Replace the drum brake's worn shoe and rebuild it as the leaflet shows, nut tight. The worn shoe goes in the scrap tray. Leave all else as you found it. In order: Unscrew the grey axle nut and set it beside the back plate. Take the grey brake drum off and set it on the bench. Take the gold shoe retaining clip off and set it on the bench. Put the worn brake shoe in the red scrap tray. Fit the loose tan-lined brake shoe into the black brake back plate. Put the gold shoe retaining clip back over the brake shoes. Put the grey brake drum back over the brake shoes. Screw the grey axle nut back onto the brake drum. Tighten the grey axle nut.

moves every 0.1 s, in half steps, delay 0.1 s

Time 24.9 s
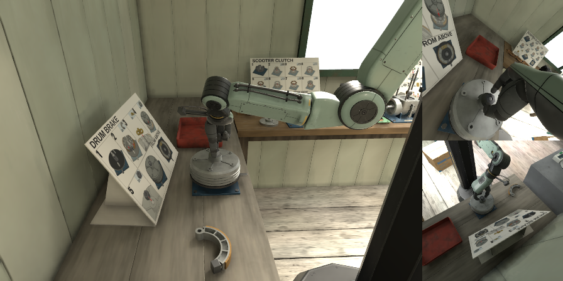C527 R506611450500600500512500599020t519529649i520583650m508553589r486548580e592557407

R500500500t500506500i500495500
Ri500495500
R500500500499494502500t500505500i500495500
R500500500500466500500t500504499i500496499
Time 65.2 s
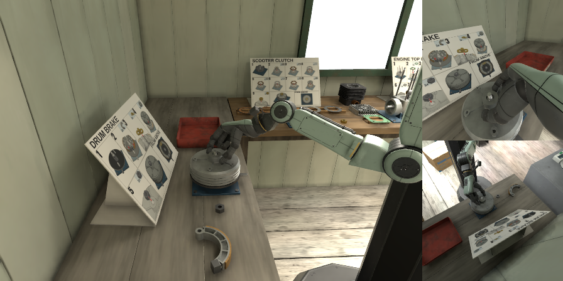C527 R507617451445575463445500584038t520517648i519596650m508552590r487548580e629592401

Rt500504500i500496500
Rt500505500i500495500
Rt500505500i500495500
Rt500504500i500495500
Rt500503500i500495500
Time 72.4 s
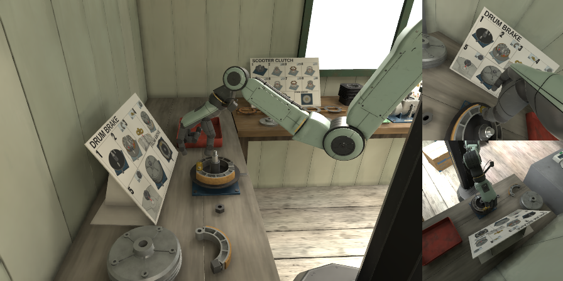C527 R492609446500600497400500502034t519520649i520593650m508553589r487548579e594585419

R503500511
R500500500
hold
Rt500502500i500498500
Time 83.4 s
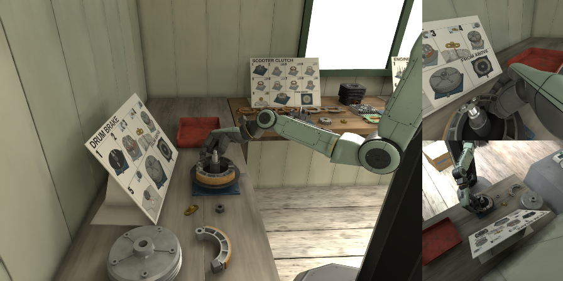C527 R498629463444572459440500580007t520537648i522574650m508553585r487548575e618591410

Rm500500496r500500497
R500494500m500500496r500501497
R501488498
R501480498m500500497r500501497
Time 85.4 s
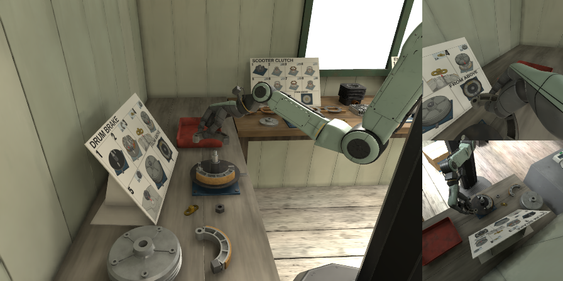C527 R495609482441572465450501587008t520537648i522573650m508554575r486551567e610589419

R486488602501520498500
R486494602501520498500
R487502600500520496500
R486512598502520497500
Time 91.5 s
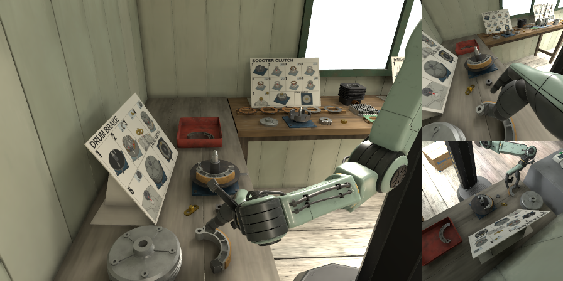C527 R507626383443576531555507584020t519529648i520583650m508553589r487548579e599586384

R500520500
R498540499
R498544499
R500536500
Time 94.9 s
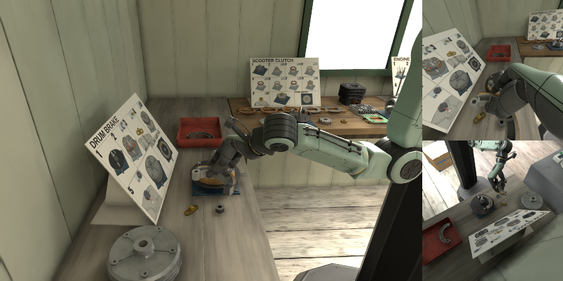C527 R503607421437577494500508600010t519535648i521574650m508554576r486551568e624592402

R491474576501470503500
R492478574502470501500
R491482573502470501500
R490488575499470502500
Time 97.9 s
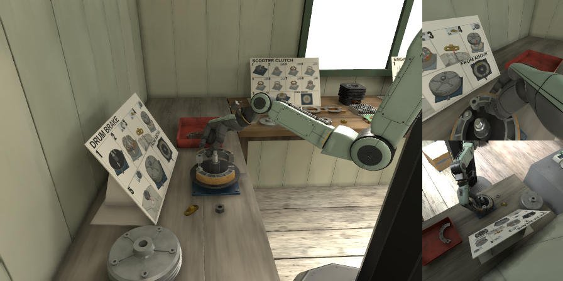C527 R498621464453578460442507581010t519535648i521574650m508554575r486552567e613590413

R500504500t505523493i504479493
R500504500
hold
R501504498
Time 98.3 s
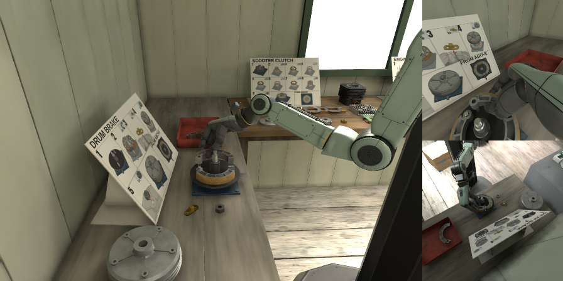C527 R498622464453578460443507582010t520535648i522574650m508554575r486552567e613590413

hold
R500502500
hold
hold
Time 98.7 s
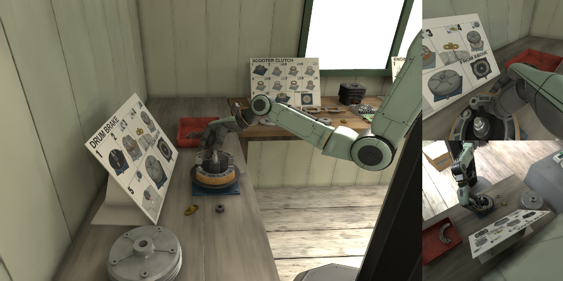C527 R498622464453578460442507581010t520535648i522574650m508554575r486552567e613590413

hold
R503496499501502498500
R504492500501504498500
R503494499
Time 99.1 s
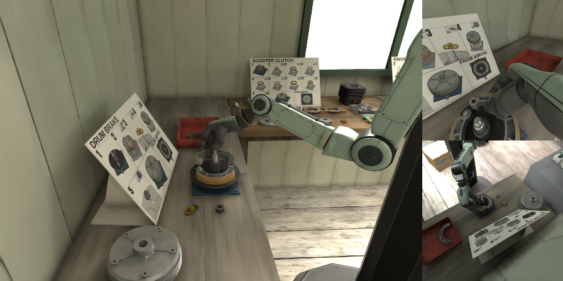C527 R498622464453579460443507582010t520535648i522574650m508554575r486552567e614590413

R500498500
R500502500
R500504500
hold
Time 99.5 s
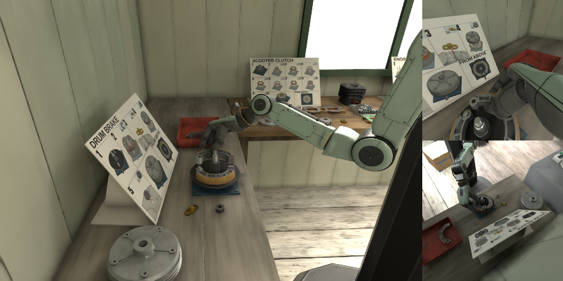C527 R498622464453579461444507582010t520535648i522574650m508554575r486552567e614590412

R500502500
hold
hold
R501500498
hold
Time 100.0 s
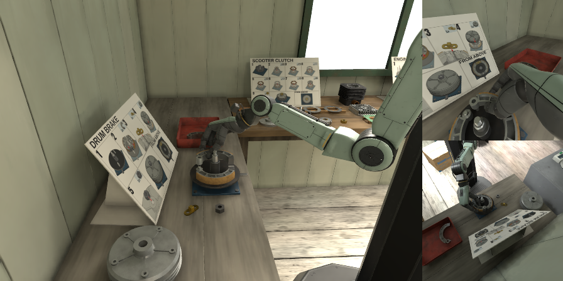C527 R498622464453579461444507582010t520535648i522574650m508554575r486552567e614590412

hold
R502500501
hold
hold
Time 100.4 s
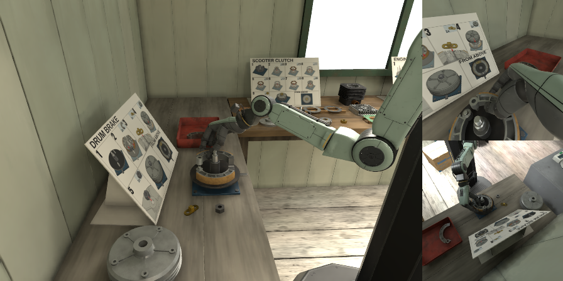C527 R498623464452579461444507582010t521535648i522574650m508554575r486552567e614590412

R500500500
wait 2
R498500499501500498500
R498504499505498496500
R498508499
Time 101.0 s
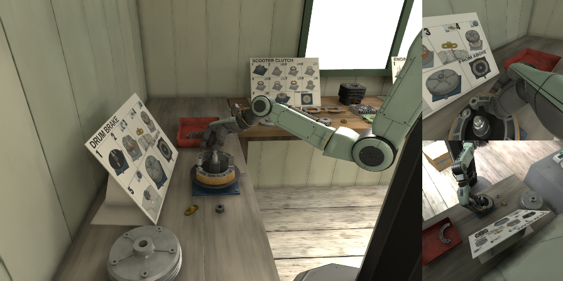C527 R498623464453580461444507582010t520535648i522574650m508554575r486552567e614590412

R500512500
R501516498500502500500
R503516499500504500500
R503514499
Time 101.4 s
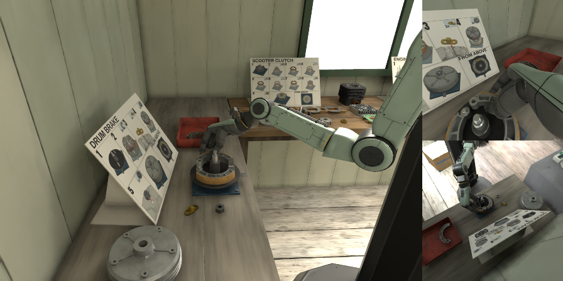C527 R498626464454580462444506583010t520535648i522574650m508554575r486552567e614590412

R500514500
R500512500
R500508500
hold
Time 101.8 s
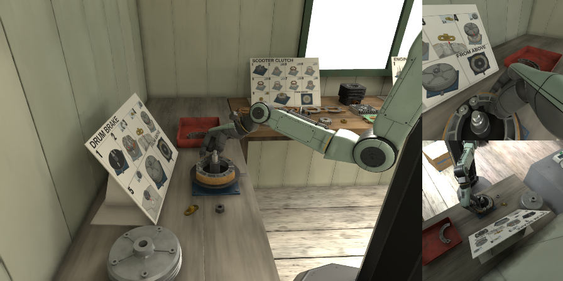C527 R498629464454580463445506583010t520536648i522574650m508554575r486552567e614590412

hold
Rt503517495i501483494
Rt501506499i500494499
Rt500499500i501500500
Ri501501500
Rt500499500
R500498500i500501500
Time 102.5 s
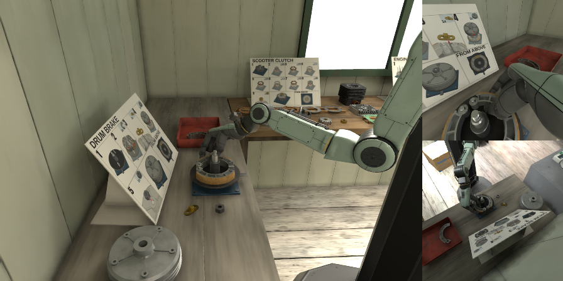C527 R498629464454580463445506583013t520533648i522577651m508554575r486552567e614590412

R500482500t500497500i499502500
R498464499t500494500i498507500m500499504r500499504
R491458500t500495500i498506499m500498508r500498506
R480462495501498498500t500498500m500498509r500499507
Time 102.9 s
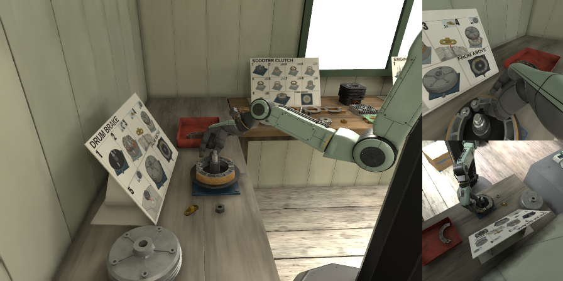C527 R498623464454581463445506583020t520528648i521582650m508553580r487550570e614590412

R463466476507494492500t499501500i499501500m500499508r500499507
R449470452513490485500m500500506r500499506
R448482429518486480500m500500503
R455494413520484477500m499501502r500499502
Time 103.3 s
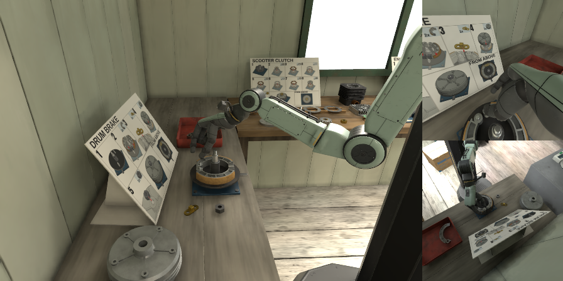C527 R489618454464588468440505580020t519529648i520584650m508552588r487549578e605589413

R464504406523484476500
R470510403525484477500r500500501
R478514402525484477500m500500501
R486518400525484477500
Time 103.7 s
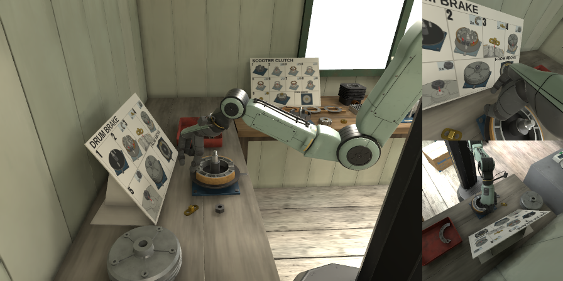C527 R483620434484597482431502573020t519529649i520584650m508552589r487549579e598587408

R496520401524484479500
R508520405523486481500
R521516427517490487500
R528510454511492493500
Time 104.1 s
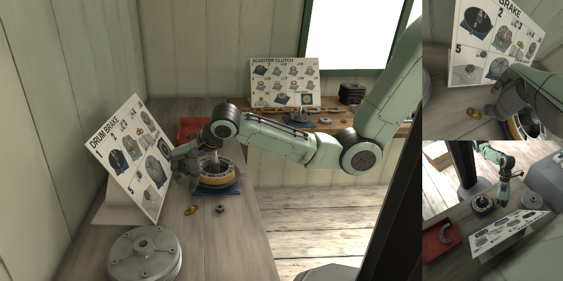C527 R485624415498600498425500566020t519529649i520584650m508552589r487549580e596587401

R521506480
R507500495
R500500500498500499500
hold
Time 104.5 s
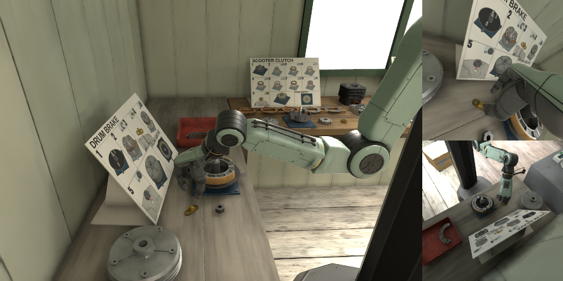C527 R488625412500600500424500564020t519529649i520584650m508552589r487549580e598587400

hold
hold
R500522500500508500500t500503500i500495499
R499544497500514500500t500504500i500494499
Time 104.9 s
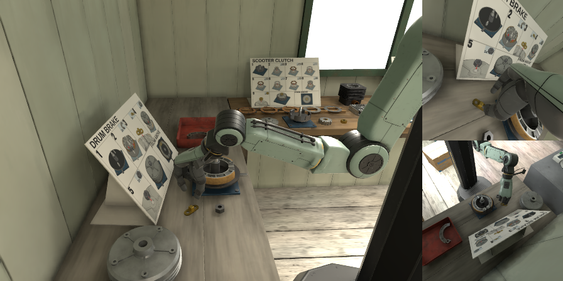C527 R488627412500600500425500566019t519530648i520583650m508552589r487549580e598587400

R499550497500510500500t500504500
R500544500500504500500i500497500
R500540500500502500500t501509498i501491498m500500497r500500498
R500532500t500501500i500499500m500501500r500499500
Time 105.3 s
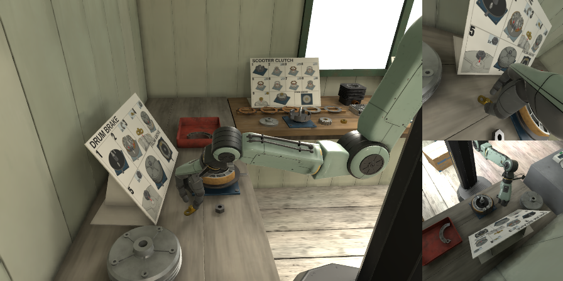C527 R488637412501600500429500570010t520535648i521576649m508552589r487549579e598587400

R501518498t501506499i501495499m500500499r500500499
Rt499496501i499504501m500500502r500500501
R500500500
hold
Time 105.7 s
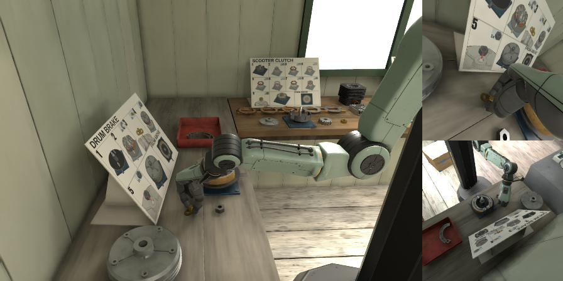C527 R488639412500600500429500570010t520536648i521576650m508552589r487548579e598587400

Rt500501500i500500501
Rt500505500i500497500
Ri500495500
Rt500504500i501494500
Rt500504500
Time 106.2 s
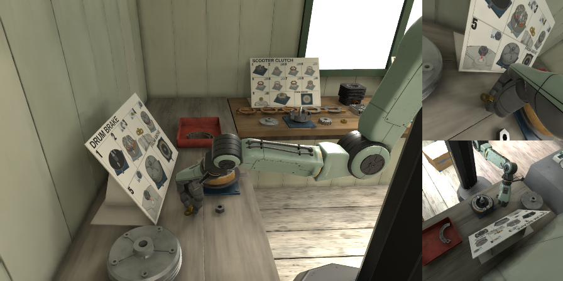C527 R488639412500600500429500570005t519539648i521574650m508552590r487548579e598587400

Ri501495500
Rt500499500i500499500
Rt501504499i501494498m500500499r500500499
Rt501511497i502488496m500500496r500500497
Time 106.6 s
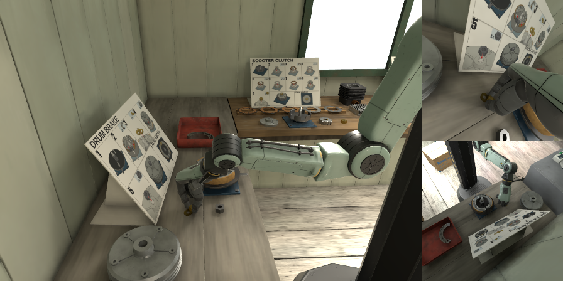C527 R488639412500600500429500570003t519540649i522571651m508552590r487548579e598587400

Rt501516495i502485495r500500496
Ri502487495m500500496
Rt502515495i502486495m500500496r500500497
R500494500m500500496r500500497
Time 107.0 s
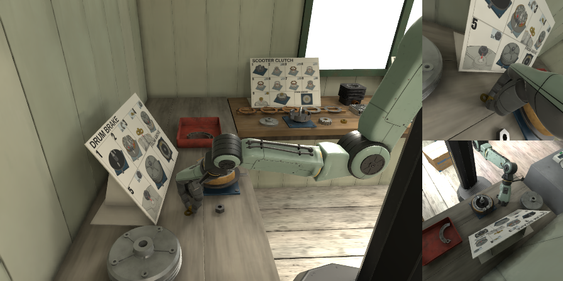C527 R488639412500600500429500570000t519542648i522569650m508553585r487548575e598587400

R501470503500498500500m500500496r500500497
R501444510500494500500m500500496r500501497
R506424531500482500500
R507418552500470500500m500500497r500501497
